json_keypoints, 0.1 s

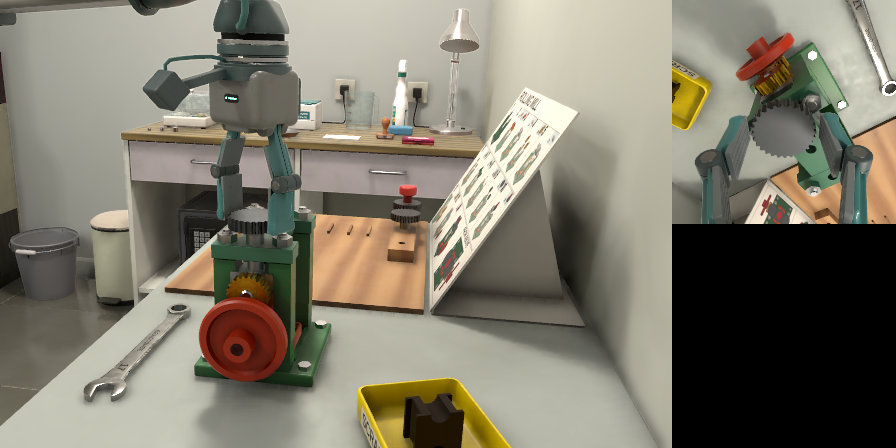R 777 -3 175, 0 0 -100, -84 54 0, 59. Base. Camera 931 -569 336, -13 95 -28, 99 14 3
{"arm": {"points": [777.4, -3.0, 294.8, 810.5, -24.2, 174.8, 744.2, 18.2, 174.8]}, "base": [0.0, 0.0, 0.000]}

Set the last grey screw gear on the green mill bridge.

{"arm": {"points": [781.1, 10.8, 318.8, 815.5, -8.3, 198.8, 746.7, 29.9, 198.8]}}
